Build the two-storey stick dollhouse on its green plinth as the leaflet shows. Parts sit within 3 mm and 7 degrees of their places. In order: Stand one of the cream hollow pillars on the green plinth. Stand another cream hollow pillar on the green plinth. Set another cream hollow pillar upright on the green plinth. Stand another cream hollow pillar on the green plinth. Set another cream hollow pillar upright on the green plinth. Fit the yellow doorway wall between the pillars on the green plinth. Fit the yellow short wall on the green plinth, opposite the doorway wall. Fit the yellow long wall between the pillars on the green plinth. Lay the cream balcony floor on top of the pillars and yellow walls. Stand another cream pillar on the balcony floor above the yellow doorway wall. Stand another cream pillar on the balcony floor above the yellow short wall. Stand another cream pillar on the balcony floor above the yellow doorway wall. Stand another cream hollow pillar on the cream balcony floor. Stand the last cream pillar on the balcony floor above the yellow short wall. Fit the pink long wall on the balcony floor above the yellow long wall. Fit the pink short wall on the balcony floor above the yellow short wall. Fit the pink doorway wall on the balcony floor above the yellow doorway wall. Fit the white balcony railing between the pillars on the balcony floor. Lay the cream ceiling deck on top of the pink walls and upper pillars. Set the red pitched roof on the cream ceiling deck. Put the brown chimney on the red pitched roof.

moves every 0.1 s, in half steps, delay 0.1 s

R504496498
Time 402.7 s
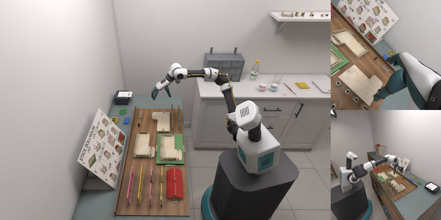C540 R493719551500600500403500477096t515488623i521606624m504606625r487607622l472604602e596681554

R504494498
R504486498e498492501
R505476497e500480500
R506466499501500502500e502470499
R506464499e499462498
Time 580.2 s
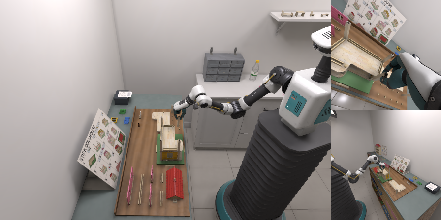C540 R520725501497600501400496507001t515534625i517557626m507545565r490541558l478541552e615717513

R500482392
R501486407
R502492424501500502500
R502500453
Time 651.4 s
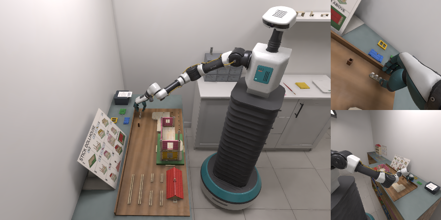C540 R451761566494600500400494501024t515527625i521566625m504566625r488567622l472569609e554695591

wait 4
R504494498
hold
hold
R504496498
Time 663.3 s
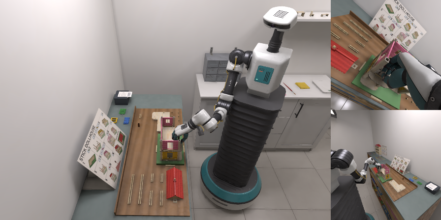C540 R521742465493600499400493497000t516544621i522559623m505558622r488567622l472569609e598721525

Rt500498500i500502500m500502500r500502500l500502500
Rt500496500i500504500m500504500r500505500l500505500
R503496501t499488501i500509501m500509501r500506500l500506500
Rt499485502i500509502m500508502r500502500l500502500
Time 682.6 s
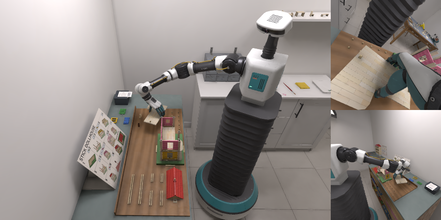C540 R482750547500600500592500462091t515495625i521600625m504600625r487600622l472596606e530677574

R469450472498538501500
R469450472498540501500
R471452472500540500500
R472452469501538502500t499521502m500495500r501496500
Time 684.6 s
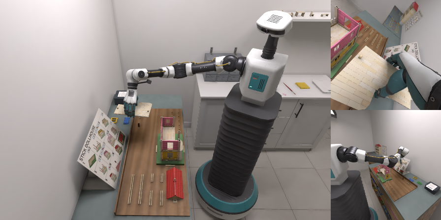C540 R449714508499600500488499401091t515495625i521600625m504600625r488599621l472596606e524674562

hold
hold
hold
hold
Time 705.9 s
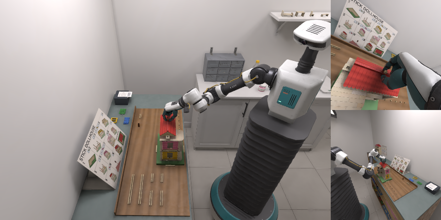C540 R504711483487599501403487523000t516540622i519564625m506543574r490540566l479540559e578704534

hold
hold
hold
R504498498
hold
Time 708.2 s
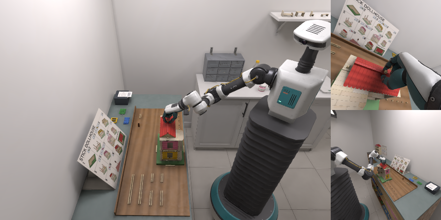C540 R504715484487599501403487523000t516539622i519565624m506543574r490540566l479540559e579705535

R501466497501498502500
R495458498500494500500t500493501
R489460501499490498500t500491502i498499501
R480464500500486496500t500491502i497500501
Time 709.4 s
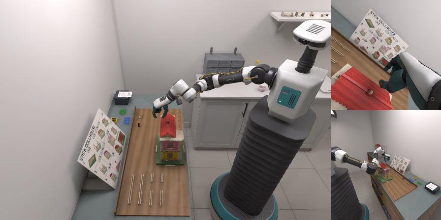C540 R489707484492600498401492488016t515525624i515569625m506543574r490540566l479540559e569686545

R480510496500488500500
R492504497500494500500
hold
hold
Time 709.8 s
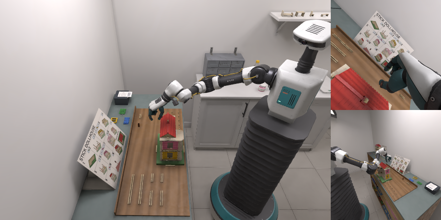C540 R484710484494600498402493479016t515525624i515569625m506543574r490540566l479540559e569688542

hold
hold
hold
R503496501
hold
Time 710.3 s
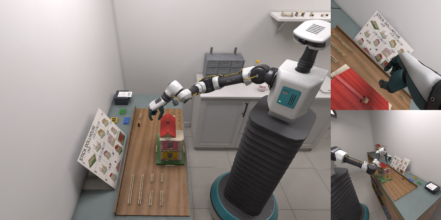C540 R484710484493600498402493480016t515525624i515569625m506543574r490540566l479540559e569688542

hold
R502496499
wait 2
B499498501
B498493503
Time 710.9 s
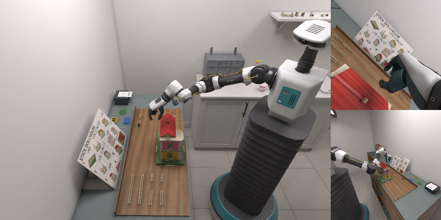C540 R484709484493600498402493480016t515525624i515569625m506543574r490540566l479540559e569688542

B496488504
B494483506
B493478508
B492474509
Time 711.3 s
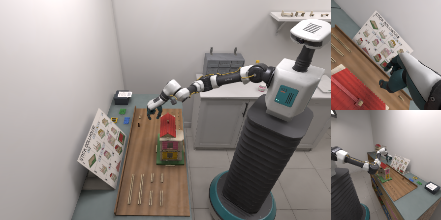C540 R481710486493600498403493478016t515525624i515569625m506543574r490540566l479540559e566688545

B490470510
B489467512
B488464514
B488462514
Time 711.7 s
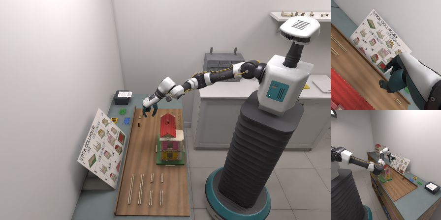C540 R473710493494600497404493475016t515525624i515569625m506543574r490540566l479540559e554688555

B487460514
B487459515
B487459515
B487460515
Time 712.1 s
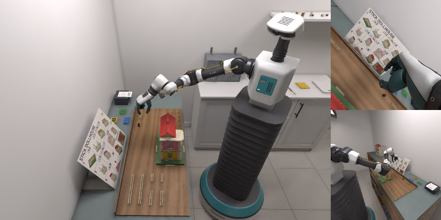C540 R463710500494600497405493470016t515525624i515569625m506543574r490540566l479540559e542688566

B487460514
B487461514
B488463513
B489466512
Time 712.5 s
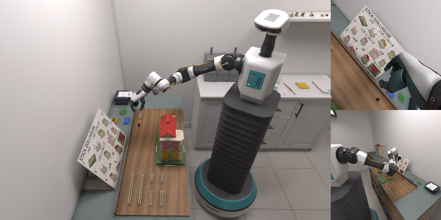C540 R454710505494600497406493467016t515525624i515569625m506543574r490540566l479540559e532688573

B490469511
B491473510
B492476509
B494481507
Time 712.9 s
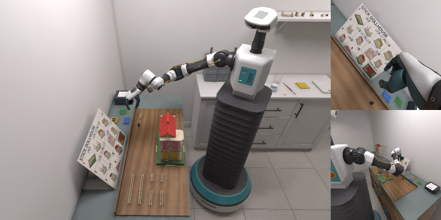C540 R447710510494600497407493464016t515525624i515569625m506543574r490540566l479540559e522688580

B496486505
B497491503
hold
hold
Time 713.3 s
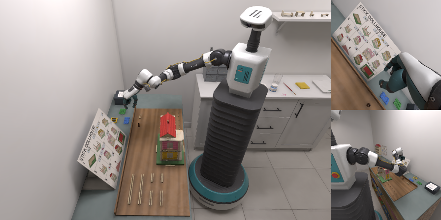C540 R443710512494600497407493463016t515525624i515569625m506543574r490540566l479540559e516688584

hold
hold
hold
hold
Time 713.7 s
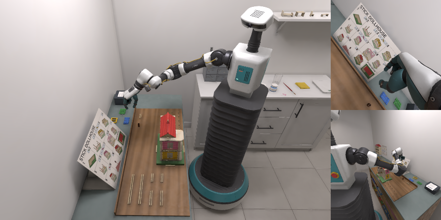C540 R444709511494600497408493463016t515525624i515569625m506543574r490540566l479540559e516688584

hold
hold
hold
R503502501500496500500i500499500
R500510504500490500500
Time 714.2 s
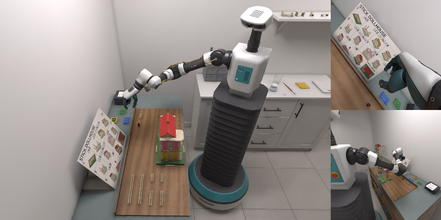C540 R443710512494600497407493463016t515525624i515569625m506543574r490540566l479540559e516688584

R498520510500484500500
R498530514502480499500
R497538517502474499500
R498544519501470497500
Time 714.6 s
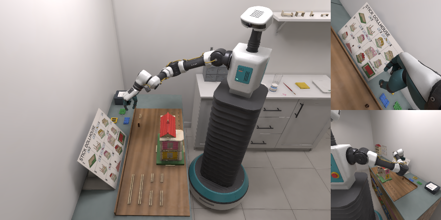C540 R443714514495600497412494453016t515525624i515568625m506543574r490540566l479540559e516683590

R500544518501468497500
R500540518502470499500
R501536515500474500500
R502534514500476500500
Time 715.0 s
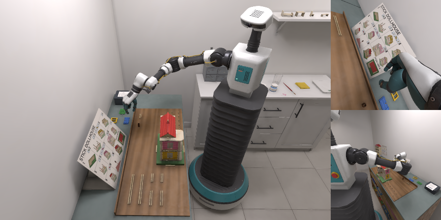C540 R442724518497600497424496435016t515525624i515568625m506543574r490540566l479540559e516677595

R504532514500476500500
R506530513502478499500
R506528513502480499500
R506528513500480500500
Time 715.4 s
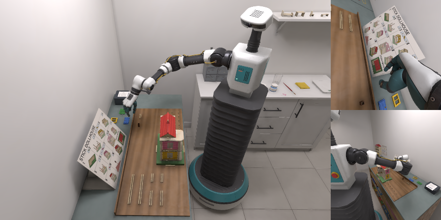C540 R442732521498600497437496423016t515525624i515568625m506543574r490540566l479540559e516677597

R507526514500480500500
R508526516502480499500
R509526514502480499500
R509526515502480499500
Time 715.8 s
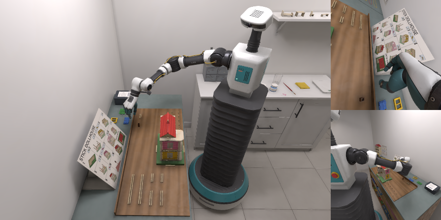C540 R443738524499600497448497414016t515525624i515568625m506543574r490540566l479540559e517678597

R510526517502480499500
R510524517500482500500
R510524517500482500500
R511526519503480501500
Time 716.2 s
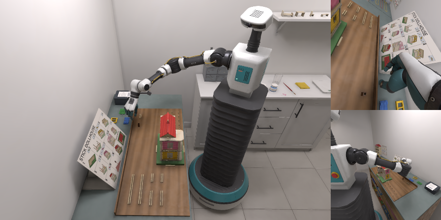C540 R444745527499600498462498407016t515525624i515568625m506543574r490540566l479540559e517680596

R511528519502480499500
R511528519500480500500
R514528520500480500500
R513528523503478501500
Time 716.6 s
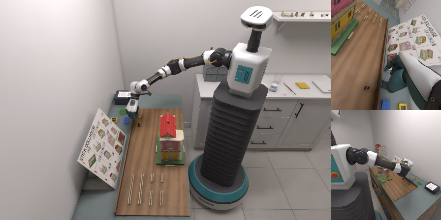C540 R446752532500600498476498403016t515525624i515568625m506543574r490540566l479540559e518683594

R513530523503478501500
R513530523502480499500
R513526518502482499500
R511524515502486499500
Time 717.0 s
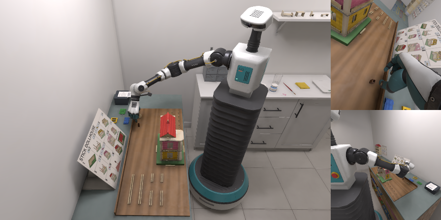C540 R448759537500600499491499400016t515525624i515568625m506543574r490540566l479540559e518687590

R507520510501492502500
R506516504501496502500
R505506502
hold
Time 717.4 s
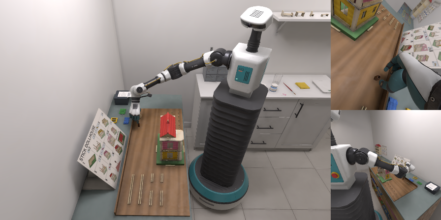C540 R449763538500600500497500400016t515525624i515568625m506543574r490540566l479540559e519689588

R503496501
hold
hold
R502518499t500504500i500495500
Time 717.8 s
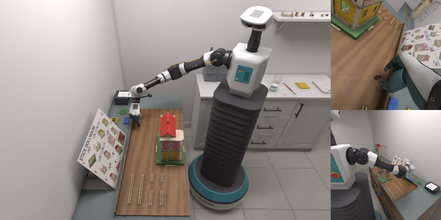C540 R449763538499600500497500400016t515525624i515568625m506543574r490540566l479540559e519689588

R502538499501500497500
R505540496t500504500i500495500
R505528496t500503500i500494500
R504512500t500503500i500494500
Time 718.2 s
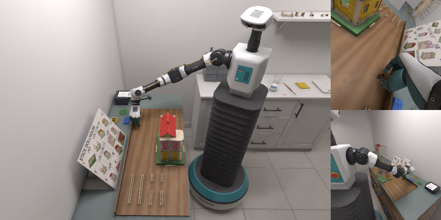C540 R449770538501600500497500400010t515529624i516564626m506543574r490540566l479540559e519693581

Rt500503500i501494500
Rt500503500i501494500
R504496500t500504500i501494500
R504496500t500499500i500497499
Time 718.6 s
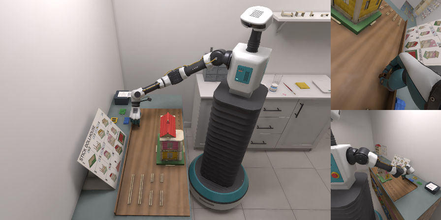C540 R449772538501600500497500400003t515532624i516557626m506543574r490540566l479540559e519694579

Rt500504499i501493497m500500499r500500499
R504494500t500507498i501491497m500500497r500500497l500500497
R504488500i501493497
R504478500t500508498i501492498m500500497r500500497
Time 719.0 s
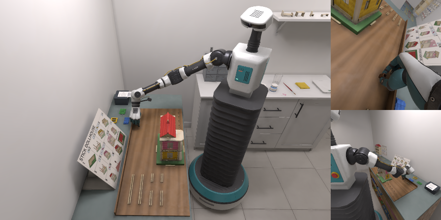C540 R449772538501600500497500400002t515532624i516555626m506543573r490540565l479540558e519694579

R504464500t501508498m500500497r500500497l500500498
R506454495m500500497r500500497l500500498
R514450482i501492497m500500497r500500497l500501498
R521452470
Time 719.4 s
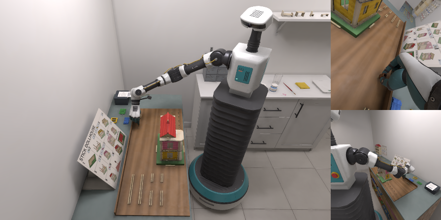C540 R449766538501600500497500400002t515532624i516555626m506543569r490540561l479540555e519692584

R527450459t501507498m500500497r500501498l500501498
R529446453500502500500
R530440451
R531436448500504500500m500501499r499501499
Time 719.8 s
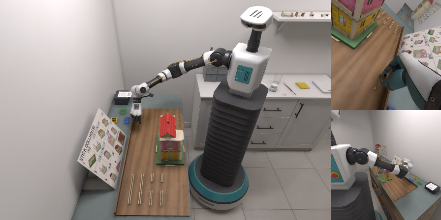C540 R454755529501600501496501400002t515532624i516555626m506544565r490541558l478541553e519685593

R530432446
R529430444497504499500
R527426445497504499500
R526422443500504500500
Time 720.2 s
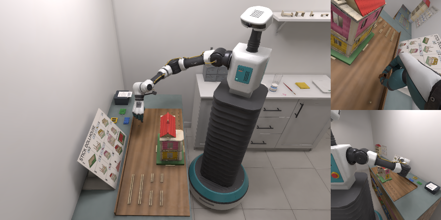C540 R460741517501600500494500400003t515532624i516555626m506545565r490542558l478541553e517679595

R530416442500506500500
R532414441500506500500
R539412442500506500500
R547414440
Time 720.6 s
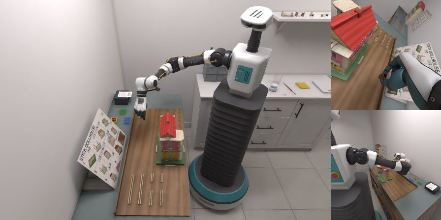C540 R465727507501600500490500400003t515532624i516555626m506545565r490542558l478541553e515678593

R560422443499502498500
R569432445
R580442449
R587450450500498500500
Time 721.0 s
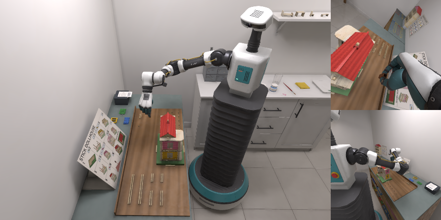C540 R478709494501600500488500401003t515532624i516555626m506545565r490542558l478541553e515685584

R591458453500496500500
R588464457
R574474465500496500500
R557484475
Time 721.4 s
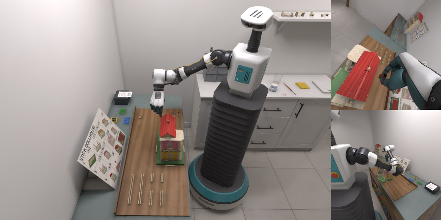C540 R494702486501600500490500401003t515532624i516555626m506545565r490542558l478541553e518695574

R535498486499496498500
R521508492
hold
hold
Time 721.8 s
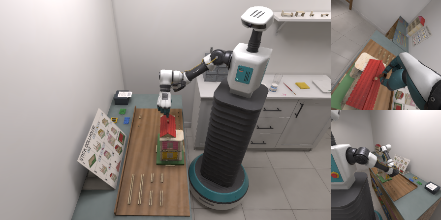C540 R502701482502600499492499400003t515532624i516555626m506545565r490542558l478541553e522701566

hold
hold
R504498498503500501500
R503502496509500500500
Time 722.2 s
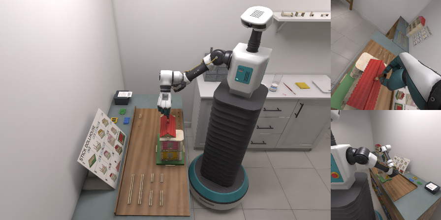C540 R502702482502600499492499400003t515532624i516555626m506545565r490542558l478541553e522701566

R503506496509500500500
R503508496t502507498i501493498r500501499
R503508501503500501500
R503508501
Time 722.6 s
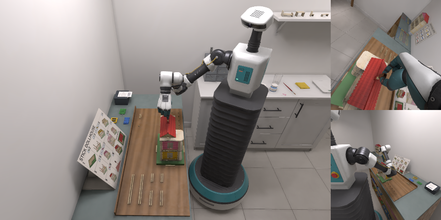C540 R502703482502600504492504400002t515532624i516555626m506545565r490542557l478541553e524704561

R504508500
R504510498
R504510498
R502508499
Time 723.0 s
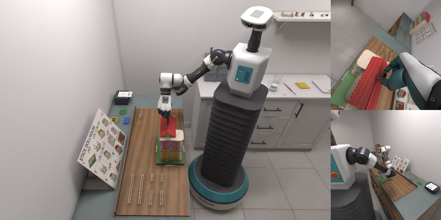C540 R502706482501600504492504400002t516533624i516555626m506545565r490543557l478541552e526705561

R503508501
R503510501
R502508499
hold
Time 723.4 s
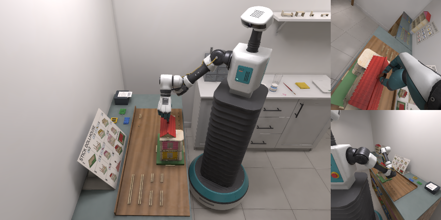C540 R502709482502600504492504400002t516533624i516555626m506545565r490543557l478541552e527707562

hold
Rt500506499i501494498
Rt500502499i500497499
R504498498t500499500i500501500
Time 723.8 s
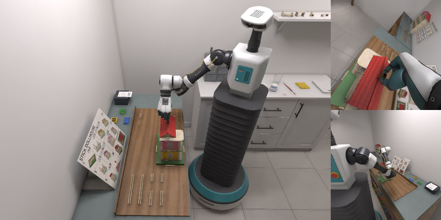C540 R502709482501600504492504400003t516532624i516555626m506545565r490543557l478541552e527707562

Rt500498500i499503500
Rt500496500i499505500
Rt500490500i499515499m500499503r500500502l500499502
Rt500493500i499512499m500499505r500500504l501498503
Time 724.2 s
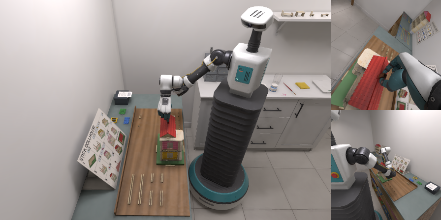C540 R502709482502600504492505400009t515528624i516559626m506545565r490543557l478541553e527707562

Rt500499500i500507500m500501504r500500504l501498503
Ri500501500m500501504r500498505l501498503
R503494501m500500502l500500502
R502492499m500500502r500498503l500500502
